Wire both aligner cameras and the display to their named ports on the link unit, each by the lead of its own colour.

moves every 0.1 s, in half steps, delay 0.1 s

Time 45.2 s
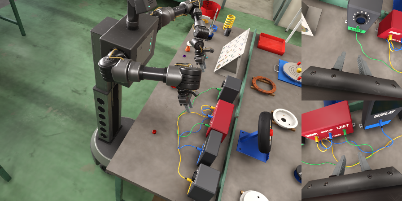C549 R592770475545587481460500408037e563672441 L629769571545587480460500408037e597684642

hold
hold
hold
hold
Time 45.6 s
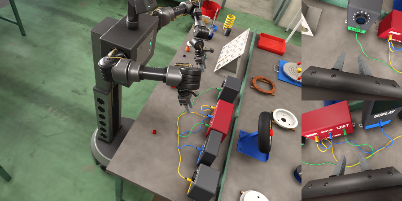C549 R592770475545587481460500408037e563672441 L629769571545587480460500408037e597684642

hold
hold
hold
hold
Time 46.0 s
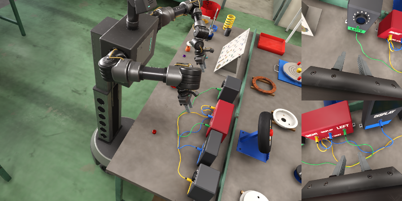C549 R592770475545587481460500408037e563672441 L629769571545587480460500408037e597684642

done
